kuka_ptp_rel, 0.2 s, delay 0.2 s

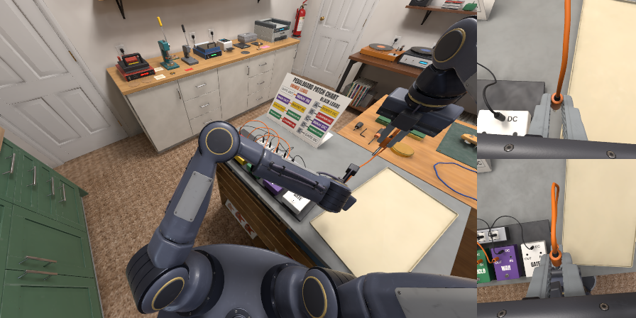R joints 0 1 7 77 -30 96 46, 401 -342 400, 14 -15 -98, -71 -70 1, 12. L joints -33 66 47 89 -101 52 78, 381 -317 158, 50 -50 -71, -71 -70 -1, 13. Torso joints 578. Base. Camera 49 7 688, 64 8 -77, 12 -99 0

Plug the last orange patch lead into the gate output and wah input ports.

R: PTP_REL {A1 -0.45, A2 0.89, A3 0.28, A4 3.30, A5 -1.56, A6 -3.97, A7 4.20}
R: GRIP(0.0)
L: PTP_REL {A1 6.66, A2 -4.66, A3 1.33, A4 5.50, A5 0.66, A6 -2.48, A7 -1.82}
L: GRIP(0.5)
SET_torso({t1 1.5})
